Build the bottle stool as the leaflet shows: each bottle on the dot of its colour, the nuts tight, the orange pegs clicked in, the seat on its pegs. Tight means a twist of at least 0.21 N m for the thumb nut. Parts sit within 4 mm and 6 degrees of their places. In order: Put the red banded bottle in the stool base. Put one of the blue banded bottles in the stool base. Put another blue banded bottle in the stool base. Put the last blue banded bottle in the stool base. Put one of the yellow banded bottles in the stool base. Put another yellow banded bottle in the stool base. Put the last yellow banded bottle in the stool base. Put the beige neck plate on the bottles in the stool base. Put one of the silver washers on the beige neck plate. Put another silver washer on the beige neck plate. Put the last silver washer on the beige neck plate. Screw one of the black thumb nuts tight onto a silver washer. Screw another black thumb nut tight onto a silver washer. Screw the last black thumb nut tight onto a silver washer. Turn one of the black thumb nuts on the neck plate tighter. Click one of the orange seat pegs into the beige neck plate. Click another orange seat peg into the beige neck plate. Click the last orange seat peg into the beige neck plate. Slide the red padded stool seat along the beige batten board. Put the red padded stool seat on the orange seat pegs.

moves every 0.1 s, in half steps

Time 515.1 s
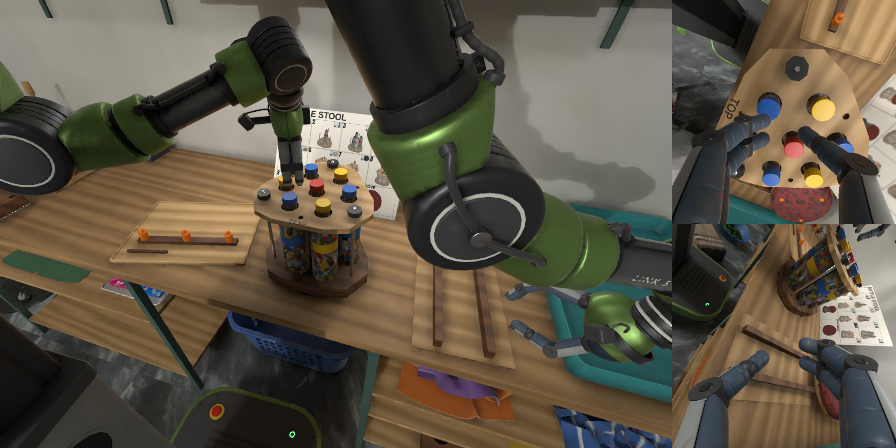C539 R576604324438553558497425566032t500475645i512524647m488524647e527536306 L476578389501600497485503599029t500524645i512477646m488477647e401543343

L380500551497500501500
L378500550498500499500
L377502552498500499500
L380506551498502499500
L389520547
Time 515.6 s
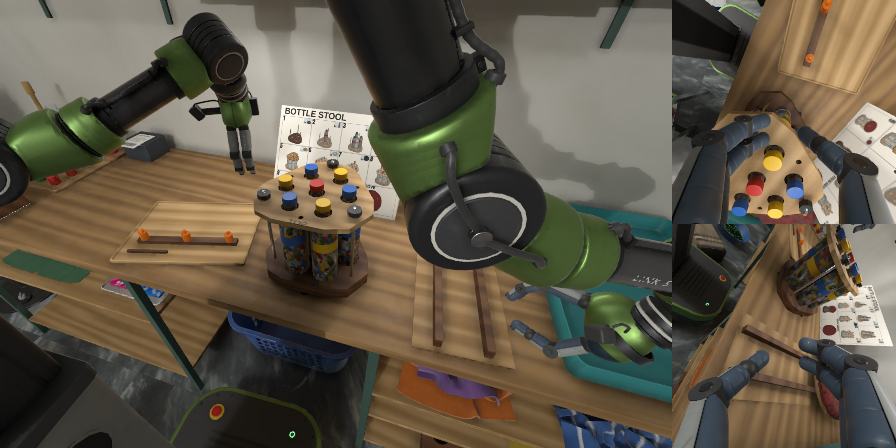C539 R576604324438553558497425566032t500475645i512524647m488524647e527535306 L450579401502600495486505599029t500524646i512477646m488477647e384546339

L399538542497502501500
L416564535
L430584529
L447604521500500500500
L458616514498502499500
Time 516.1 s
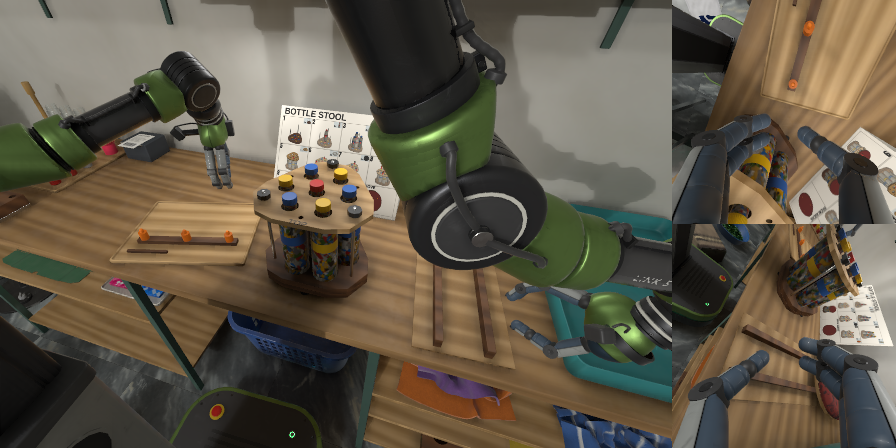C539 R576604324438553558497425566032t500475645i512524647m488524647e528535306 L434596408501600493486507599029t500524646i512477646m488477647e376546333

L467622513
L467624511
L470622510500500500500
L474614509
L482594505501500498500
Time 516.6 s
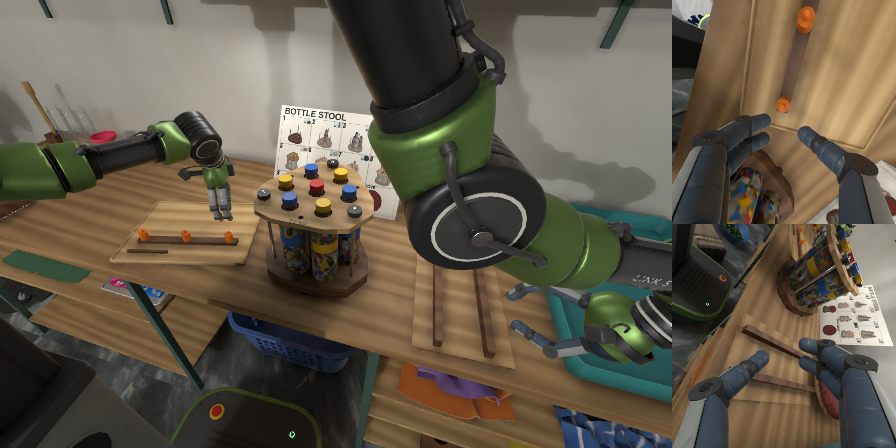C539 R576604324438553558497425566032t500475645i512524647m488524647e528535306 L428623411501600491487509599029t500524646i512477646m488477647e375546333

L489570501
L494540500
L496516499500500500500
hold
hold
hold
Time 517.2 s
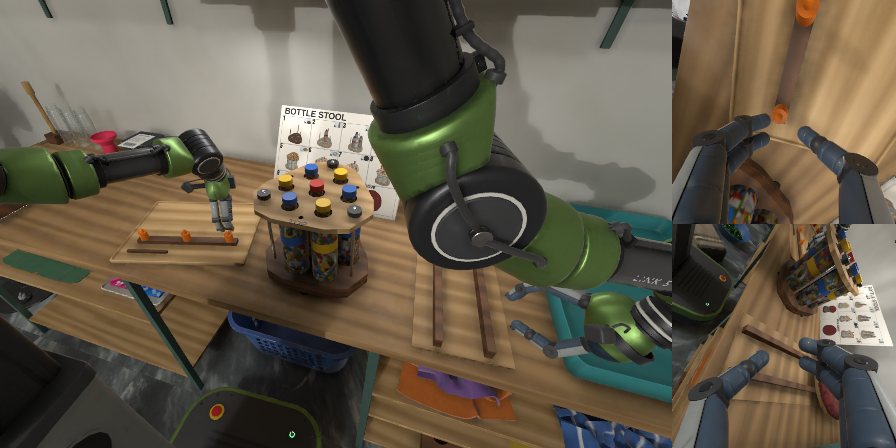C539 R576604324438553558497425566032t500475645i512524647m488524647e528535306 L427630411501600491487509599029t500524646i512477647m488477647e376546334

L492508493500502500500
L488520486m500501500
L486528485500504500500t500495499i500503499m500504499
L491530489t500498500i500502500m500502500
L495530494t500494498i500505499m500505499
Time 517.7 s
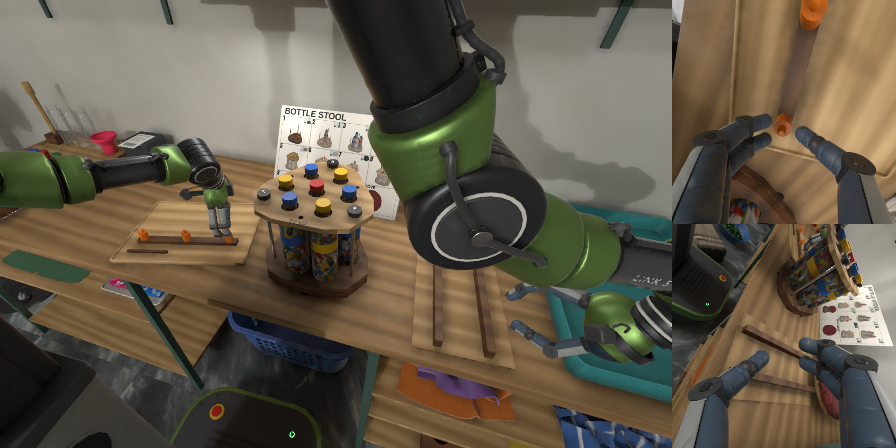C539 R576604324438553558497425566032t500475645i512524647m488524647e528535306 L426635409501600491489509599025t500521645i512479646m488480646e376546334

L499528497t500501500i500500501m500499500
L498518499m500499500
L498508499
hold
Lt500497500i500505499m500504500
Li500506499
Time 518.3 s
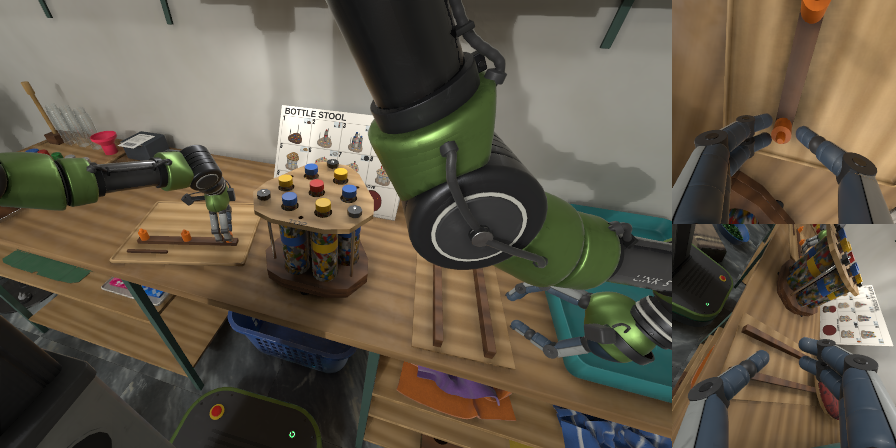C539 R576604324438553557497425566032t500475645i512524647m488524647e528535306 L426638409501600491489509599024t500521645i512480647m488480646e377546335

Lt500496500m500504500
Lt500496500i500505500m500505500
L498500499i500504500
Lt500499500i500504500m500499500
L498498499t500501500i500504500
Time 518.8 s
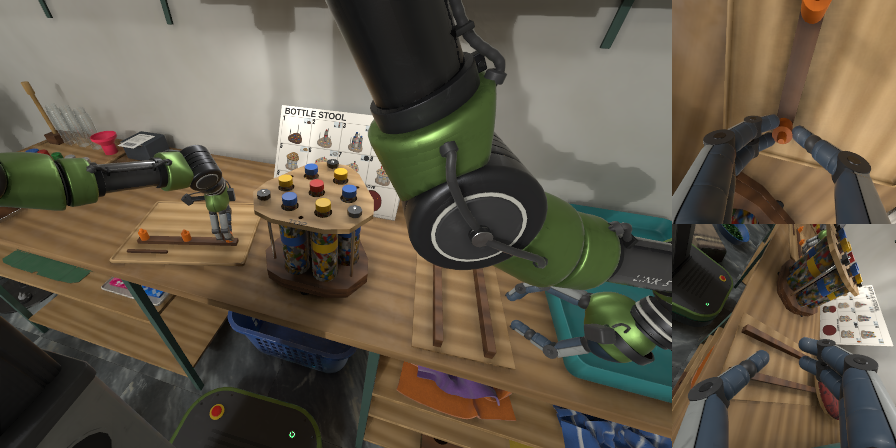C539 R576604324438553558497425566032t500475645i512524647m488524647e528535306 L426638409501600491489509599015t500517645i512487646m488484647e377546335

L498490499i500501500m500500499
L498482499t500489496i500507497m500510497
L496472499t500480491i500513494m500517494
L498466499t500483493i500512495m500514495
L498460499t500482492i500513494m500517493
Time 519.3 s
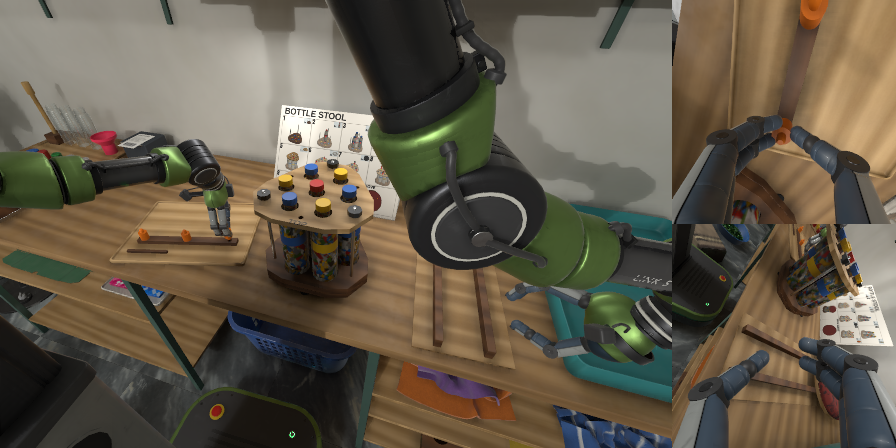C539 R576604324438553557497425566032t500475645i512524647m488524647e528535306 L425634409501600491489509599010t500515644i512490645m488484646e376546333

L499460497t500480491i500516493m500520492
L499470497t500479490
Li500516492m500521491
Lt500478489i500516492
Li500517492m500522491
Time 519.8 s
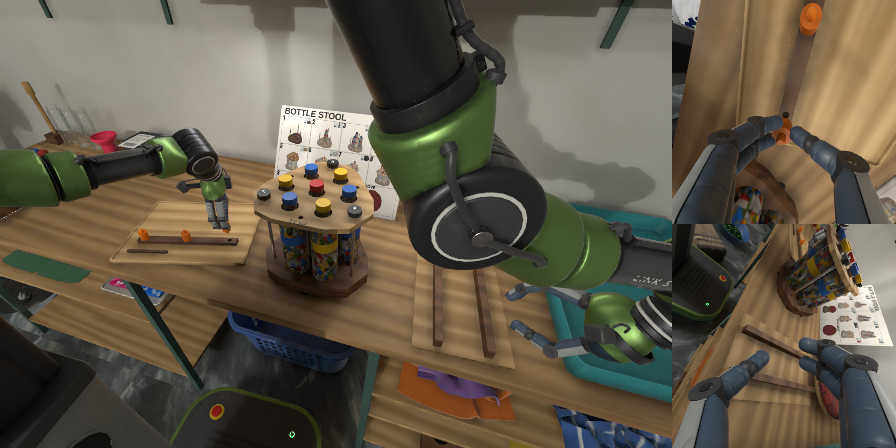C539 R576604324438553558497425566032t500475645i512524647m488524647e528535306 L426628409501600491489509599009t500514644i512491645m488485646e374546332

Lt500477488m500522490
Lm500523490
Lt500476487i500518491m500523489
L498488499t500475487m500524489
L503466499501504498500i500519490m500525488
L509436497501508498500t500475486
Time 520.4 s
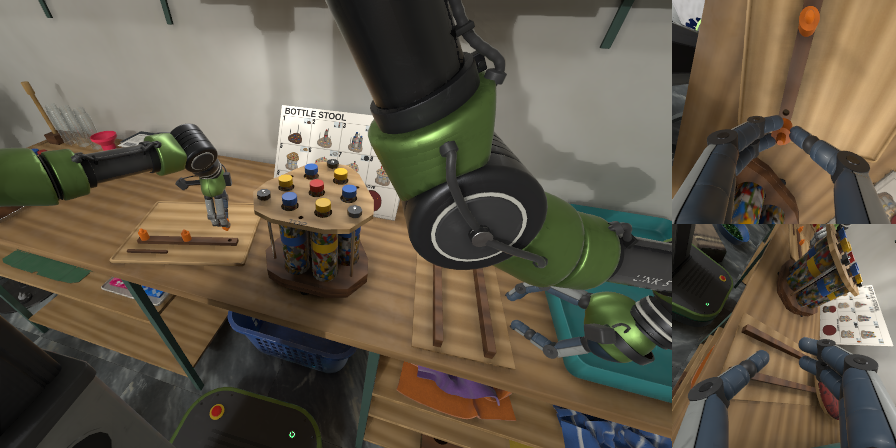C539 R576604324438553557497425566032t500475645i512524647m488524647e528535306 L426625409501600491490509599009t500514644i512491645m488485646e374546332

L518406497500510500500t500474486i500520490m500526488
L520386496500512500500t500474485m500526487
L522376496500514500500t500472484i500521489m500528486
L523374494500516500500
L524372497500516500500
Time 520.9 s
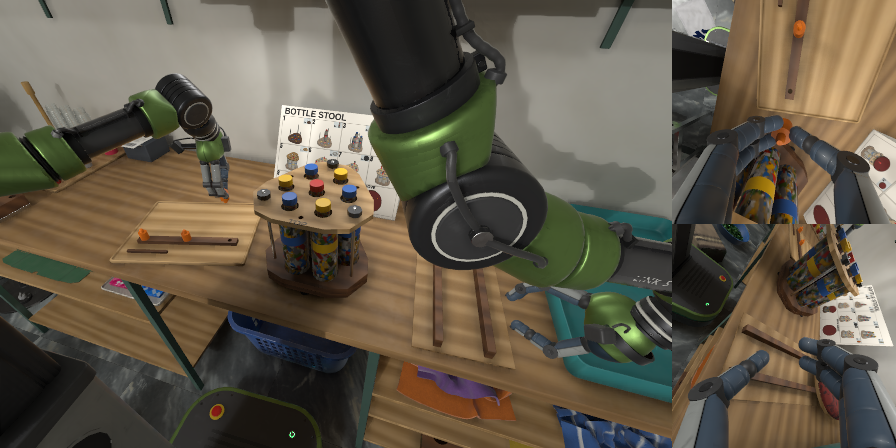C539 R576604324438553558497425566032t500475645i512524647m488524647e528535306 L431600408500600492500508600009t500514643i512491645m488485646e373546330

L528376496498516499500
L535380494498516499500
L550394493498516499500
L566414491500516500500
L585436489500516500500
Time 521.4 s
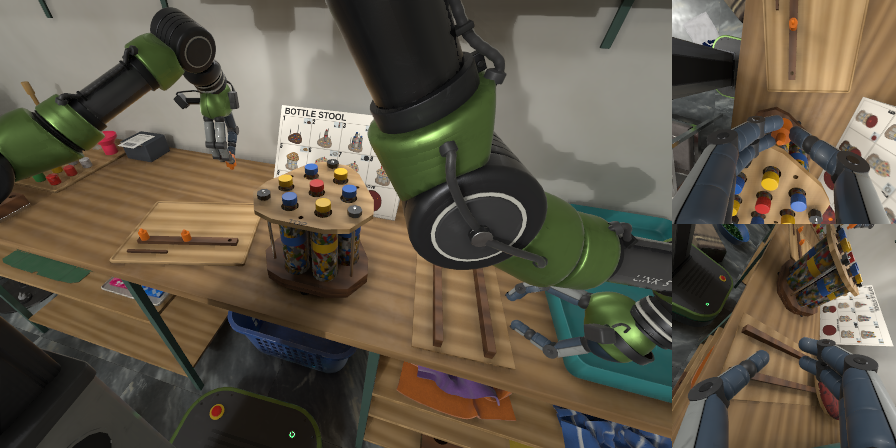C539 R576604324438553557497425566032t500475645i512524647m488524647e528535306 L442577407500600492513508599009t500514643i512491645m488485646e379546337

L604460488500516500500
L617478486498516499500
L624490484498514499500
L626494485500514500500
L627496483500514500500
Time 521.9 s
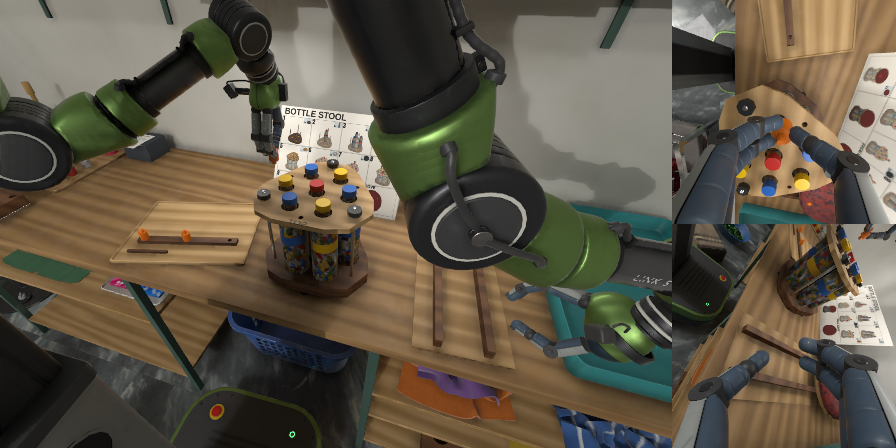C539 R576604324438553557497425566032t500475645i512524647m488524647e528535306 L469573404497600491524509597009t500514643i512491645m488485646e395544347

L627496483501516498500
L627498483501516498500t500473485m500528485
L626498485501514498500
L626498485501514498500
L622496485499514497500
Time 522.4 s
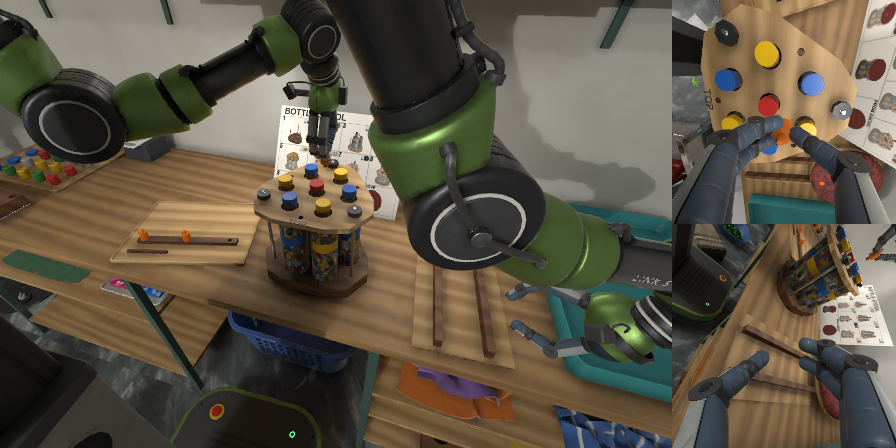C539 R576604324438553557497425566032t500475645i512524647m488524647e527536306 L497573401496600492535509593009t500514643i512491645m488485646e415536353

L612498484499514497500
L591506489501510498500
L566520491501508498500
L540534493
L516544495
